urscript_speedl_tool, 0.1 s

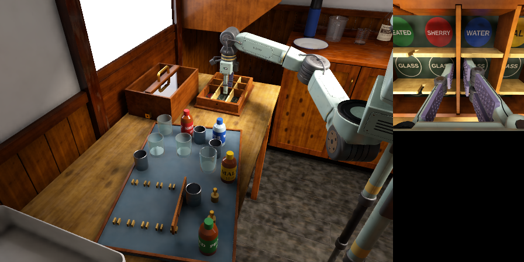R 137 623 1175, 0 100 0, 37 0 93, 18. Base. Camera 665, 0 59 80, 100 1 0

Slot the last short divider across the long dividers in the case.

speedl(in_tool([-0.004, -0.008, -0.124, 0.00, 0.00, 0.00]), a=5)
rq_move(217)
set_base([0.000, 0.000, 0.00])
